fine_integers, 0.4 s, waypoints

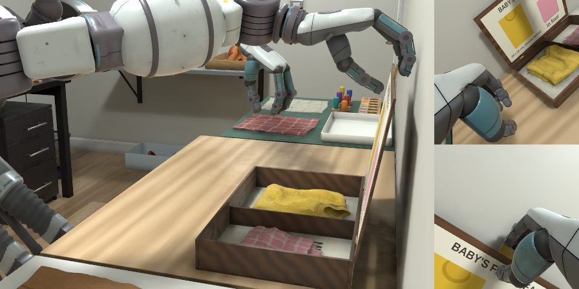R 1006 -246 308, 64 0 -77, 77 1 64, 32, tips 21 32 153, 30 84 154, 6 84 155. L 731 61 175, 0 -1 -100, -97 25 0, 28, tips 22 -34 153, 30 -82 154, 5 -82 154. Base. Camera 998 -1203 438, -29 92 -27, 95 30 0
100635,-24620,30779,18134,18234,6560,3187,2133,3188,15314,2952,8387,15448,578,8445,15467,73124,6113,17466,19166,-24857,69,2786,2182,-3383,15310,2974,-8178,15432,549,-8240,15390,0,0,0

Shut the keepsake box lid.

100635,-24619,30279,18138,18235,6563,3232,2133,3159,15319,2949,8404,15452,579,8380,15402,73109,6090,17472,19165,-24858,69,2772,2178,-3396,15310,2977,-8172,15435,546,-8234,15393,2,-2,1
